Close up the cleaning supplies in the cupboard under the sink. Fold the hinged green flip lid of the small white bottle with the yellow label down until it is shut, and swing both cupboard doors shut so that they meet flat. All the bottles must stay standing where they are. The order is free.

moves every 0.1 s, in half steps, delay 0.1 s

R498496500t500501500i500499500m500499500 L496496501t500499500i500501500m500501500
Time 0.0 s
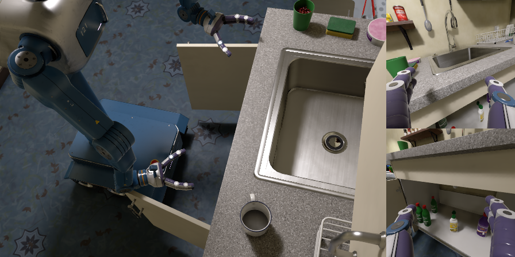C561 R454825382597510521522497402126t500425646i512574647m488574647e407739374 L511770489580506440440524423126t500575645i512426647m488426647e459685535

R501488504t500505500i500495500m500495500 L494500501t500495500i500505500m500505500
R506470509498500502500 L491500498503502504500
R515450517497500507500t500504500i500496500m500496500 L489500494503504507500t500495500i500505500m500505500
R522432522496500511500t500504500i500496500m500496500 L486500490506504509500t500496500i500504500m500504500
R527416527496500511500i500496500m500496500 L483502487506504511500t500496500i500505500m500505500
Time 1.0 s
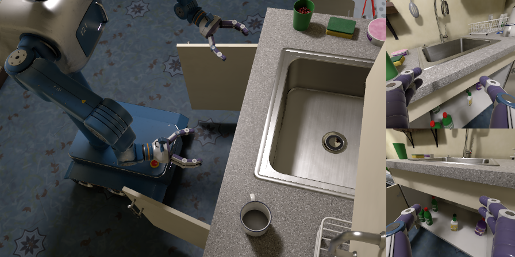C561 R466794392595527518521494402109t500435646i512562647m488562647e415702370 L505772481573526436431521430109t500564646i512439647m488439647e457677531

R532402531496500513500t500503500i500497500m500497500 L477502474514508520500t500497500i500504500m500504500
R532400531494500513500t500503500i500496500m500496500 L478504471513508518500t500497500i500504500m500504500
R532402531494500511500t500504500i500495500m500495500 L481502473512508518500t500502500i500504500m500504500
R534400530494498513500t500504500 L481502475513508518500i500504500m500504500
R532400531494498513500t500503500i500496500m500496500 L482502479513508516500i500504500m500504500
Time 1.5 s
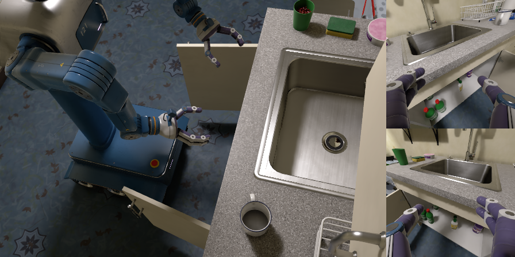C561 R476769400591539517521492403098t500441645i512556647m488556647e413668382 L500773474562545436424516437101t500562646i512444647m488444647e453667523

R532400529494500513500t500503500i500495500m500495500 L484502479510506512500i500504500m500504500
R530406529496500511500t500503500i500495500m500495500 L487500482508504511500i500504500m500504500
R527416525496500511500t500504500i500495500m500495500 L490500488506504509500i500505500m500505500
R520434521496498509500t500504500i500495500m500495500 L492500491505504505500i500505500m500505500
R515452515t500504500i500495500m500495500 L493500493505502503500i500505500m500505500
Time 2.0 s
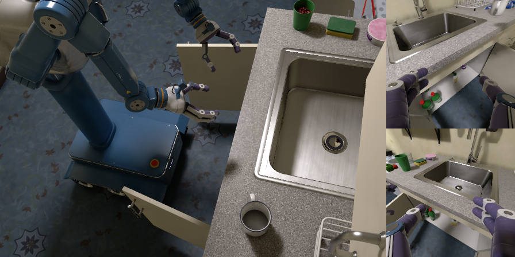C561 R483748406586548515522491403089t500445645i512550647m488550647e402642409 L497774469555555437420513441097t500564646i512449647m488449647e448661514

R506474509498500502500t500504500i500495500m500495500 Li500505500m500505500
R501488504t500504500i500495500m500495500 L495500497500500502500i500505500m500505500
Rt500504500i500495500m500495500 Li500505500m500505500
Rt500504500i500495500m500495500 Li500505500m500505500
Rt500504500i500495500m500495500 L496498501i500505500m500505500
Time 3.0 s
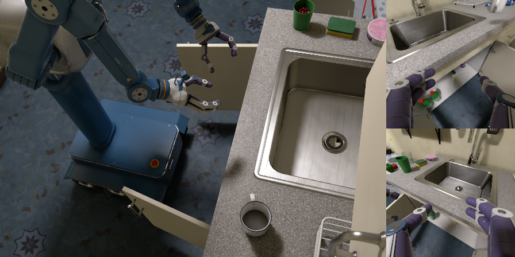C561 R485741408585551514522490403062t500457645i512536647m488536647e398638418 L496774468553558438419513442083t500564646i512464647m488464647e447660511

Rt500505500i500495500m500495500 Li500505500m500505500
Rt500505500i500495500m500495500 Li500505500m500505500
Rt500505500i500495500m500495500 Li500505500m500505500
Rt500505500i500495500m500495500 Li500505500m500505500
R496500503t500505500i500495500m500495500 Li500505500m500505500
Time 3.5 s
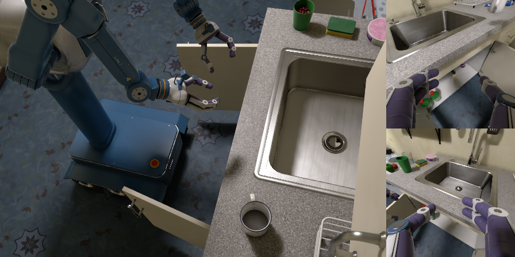C561 R485741408585551514522490403048t500464645i512529647m488529647e398638418 L496774468553558438419513442076t500564646i512471647m488471647e447660511

R496502503t500505500i500495500m500495500 L496502501i500505500m500505500
R496508503t500505500i500495500m500495500e524530477 L496508501i500505500m500505500e511530494
R496516503t500505500i500495500m500495500e523538480 L496516501i500505500m500505500e511538494
R496522503t500505500i500495500m500495500e523546480 L496522501i500505500m500505500e509544494
R496526503t500505500i500495500m500495500e523550480 L496528501i500505500m500505500e511550494
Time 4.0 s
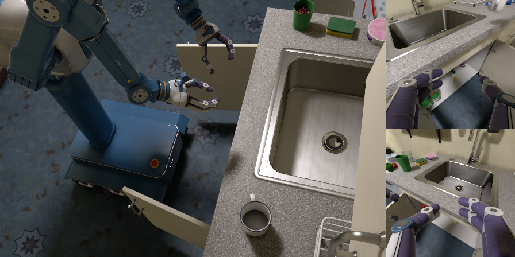C561 R485744408585551514523490403033t500471645i512522647m488522647e398640418 L496777468553558438419513442069t500564646i512478647m488478647e447662511

R496534503t500505500i500495500m500495500e525556479 L496536501i500505500m500505500e511556494
R496542503t500505500i500495500m500495500e527562481 L496542501i500505500m500505500e513562494
R498548502t500505500i500495500m500495500e531566480 L496546501i500505500m500505500e513568494
R499550504t500505500i500495500m500495500e530568478 L496550501i500505500m500505500e515570493
R496546503t500505500i500495500m500495500e527566481 L496548501i500506500m500506500e513568494
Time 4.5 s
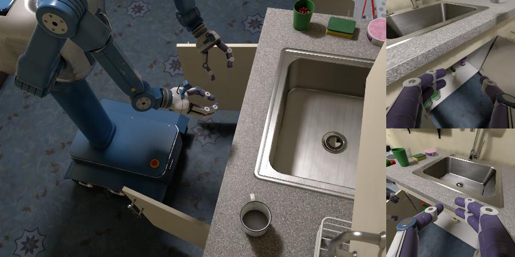C561 R485755408585551514523490403019t500479645i512515647m488515647e398650417 L496788468553558438419512442062t500564646i512485647m488485647e448672511

R496542503t500505500i500494500m500494500e525564481 L496544501i500506500m500506500e511564494
R496540503t500505500i500494500m500494500e523562481 L496540501i500506500m500506500e509560494
R496540503t500505500i500494500m500494500e523562481 L496540501i500506500m500506500e509560494
R496540503t500505500i500494500m500494500e521562482 L496540501t500498500i500503500m500503500e509562494
R496540503t500505500e521560482 L498540500t500484500i500504498m500504498e509560494
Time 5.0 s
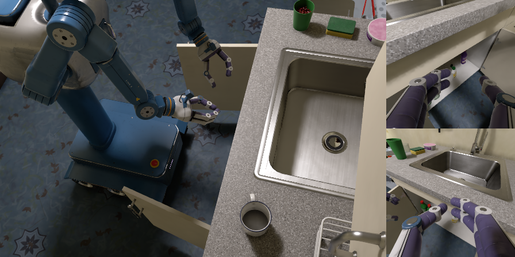C561 R485766408585551514523490403004t500486645i512507647m488507647e399662417 L496800468553558438419512442054t500564646i512493647m488493647e448684511

R496542503t500505500e523564481 L496544501t500474499i500510495m500510495e511564494
R496538503t500505500e523560481 L496540501t500466497i500516491m500516491e509560494
R496538503t500505500e521560482 L496538501t500494499i500500501m500500501e509560494
R496542503t500504498i500496498m500496498e523562481 L496540501t500495500e509562494
R496542503t500510495i500491496m500491496e523562481 L496542501t500496501e509562494
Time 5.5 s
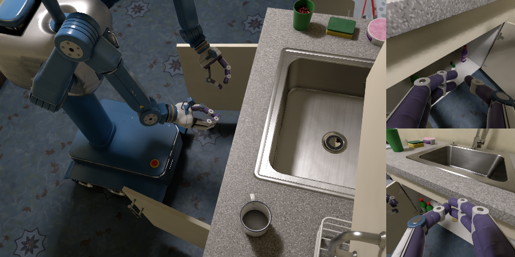C561 R485777408585551514523490403000t500493646i512504647m488504647e399673417 L496811468553558438419513442018t500537645i512502643m488502643e448695511

R498538502t500515492i500488494m500488494e521560482 L498540500t500495500e509560494
R498542502t500515492i500488494m500488494e523562481 L496542501t500495500e511562494
R496542503t500507497i500495497m500495497e523564481 L496542501t500495500e511564494
R496540503t500499500i500500499m500500499e521560482 L496540501e509560494
R496540503t500498500i500501500m500501500e521560484 L498540500t500495500e509560494
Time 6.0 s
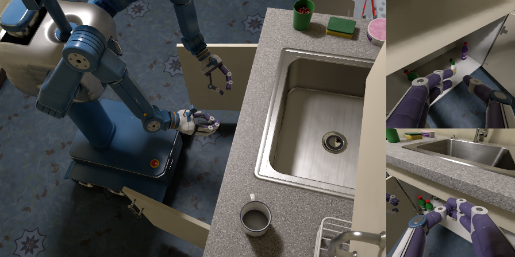C561 R485789408585551514523490403000t500496644i512502646m488502646e399684417 L496822468553558438419512442017t500531645i512497646m488497646e448707511

R496538503t500499500e521560484 L496538501t500495500e509560494
R496538503e521558484 L496538501t500495500e509560494
R496540503e521560482 L496540501t500495500e509560494
R498540502t500501500i500499500m500499500e521560482 L498540500t500495500e509560494
R498542502e523560481 L498542500t500495500e511562494
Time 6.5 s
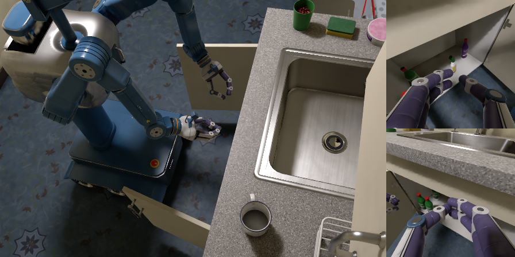C561 R485800408585551514523490403000t500494644i512503646m488503646e399695417 L496833468553558438419512442010t500524645i512497646m488497646e448718511

R496538503e519558484 L496538501t500495500e509558496
R496538503e519558484 L496538501t500495500e509558496
R496538503e519558484 L496538501t500495500e509558494
R498540502e521560482 L496540501t500495500e511560494
R498538502e519558482 L498540500t500495500e509560494
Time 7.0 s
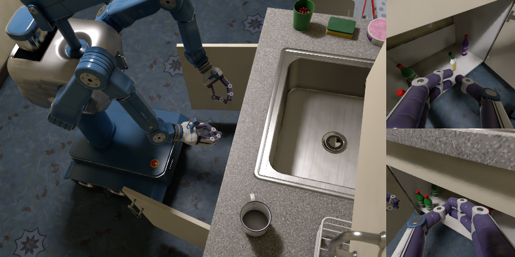C561 R485810408585551514523490403000t500494645i512503646m488503646e399706417 L496844468553558438419512442003t500516645i512497646m488497646e448728511

R496540503e519560484 L498540500t500495500e509560496
R496540503e519560484 L496540501t500495500e509560496
R496542503e521562484 L496542501t500495500e509562494
R498542502e521562482 L498544500t500495500e511562494
R498540502e519558482 L498540500e509558496
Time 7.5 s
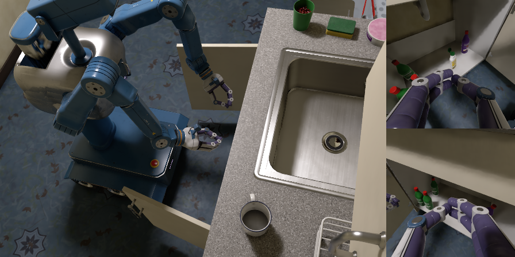C561 R485822408585551514523490403000t500494645i512503646m488503646e399717417 L496855468553558438419512442000t500509645i512497646m488497646e448740511

R498540502e521558482 L496540501t500489494i500509496m500509496e509558496
R496538503e519556484 L496536501t500480488i500517492m500517492e509558494
R496536501e519556484 L498536500t500478486i500519490m500519490e509556494
R498536500e519556484 L498538500t500485492i500512494m500512494e509558496
R498536502e519556484 L496538501t500492496i500505497m500505497e509556496
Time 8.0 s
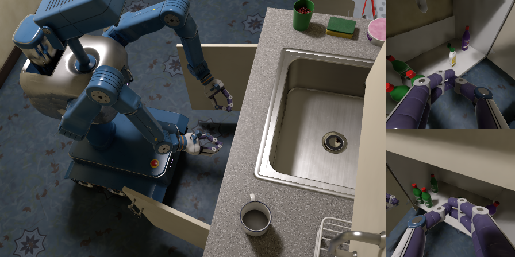C561 R485832408585551514523490403000t500494645i512503646m488503646e400728417 L496866468553558438419512442000t500504643i512500645m488500645e448750511

R498534502e518556487 L496534501t500499500i500500499m500500499e507554497
R496530503e512552488 L498528500t500502501i500498501m500498501e504548497
R496520503e512544488 L498522500t500502500e504542497
R496514503e516536487 L498514500i500499500m500499500e507534497
R498508502e519526484 L498506500e509526496
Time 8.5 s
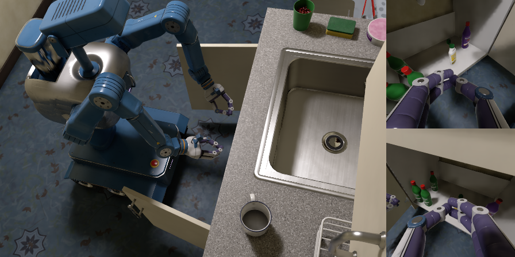C561 R485840408585551514523490403000t500494645i512503646m488503646e398737417 L496874468553558438419512442000t500506644i512497646m488497646e447759511

hold
hold
hold
L498502500
R498506500e519524484 L498508500i500501500m500501500e511526494
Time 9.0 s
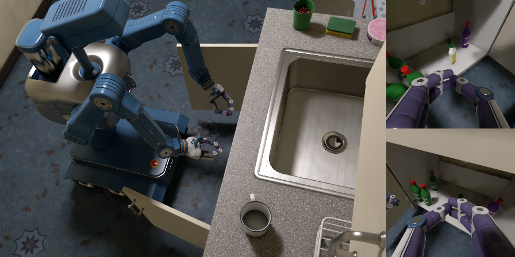C561 R485841408585551514523490403000t500494645i512503646m488503646e398739417 L496874468553558438419512442000t500506644i512497645m488497645e447760511

R498516502e519534482 L496516501e509534494
R498526502e519544484 L496524501e509544496
R498532502e519550484 L498530500e509550496
R496540501e521558484 L498540500t500499500i500501500m500501500e511560494
R498548500e525562483 L498550500e513568494
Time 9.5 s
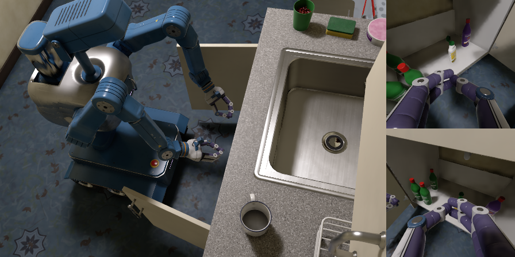C561 R485847408585551514523490403000t500494645i512503646m488503646e399744417 L496880468553558438419512442000t500506644i512498645m488498645e447765511

R498550502e525564483 L498552500e515570493
R498546502e523562483 L498548500t500499500e513566494
R496542503e521558484 L496542501e509560496
R496538503e518558487 L496538501e507556497
R498540502e518558487 L498538500e507558497
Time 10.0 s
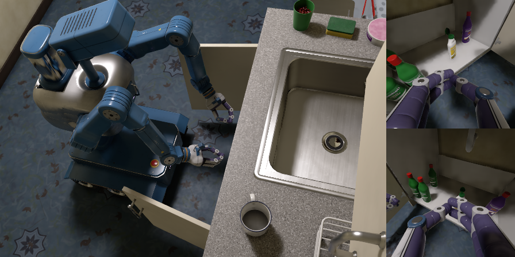C561 R485860408585551515523490403000t500494645i512503646m488503646e400756416 L496893468553558438419512442000t500506644i512498646m488498646e448778511

R498542502e517560485 L498540500e509560496
R498540500e517558485 L498540500e509560496
R498540500e517558485 L498542500e509560496
R498538502e518558487 L498540500e509558496
R498538502e518556487 L498540500e507558497
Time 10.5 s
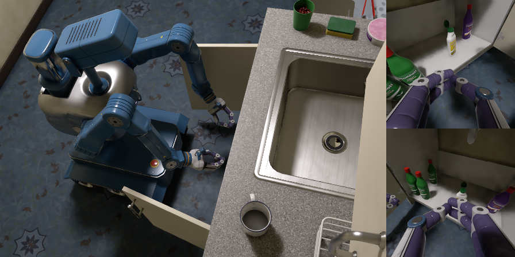C561 R485871408585551514523490403000t500494645i512503646m488503646e400767416 L496904468553558438419512442000t500506644i512498646m488498646e448789511

R498540502e518558487 L498540500e509558494
R498540500e518558487 L498540500e509558496
R498540500e516558487 L498540500e507558497
R498538502e516556487 L498538500e507556497
R496542503e520558488 L498542500e509560496
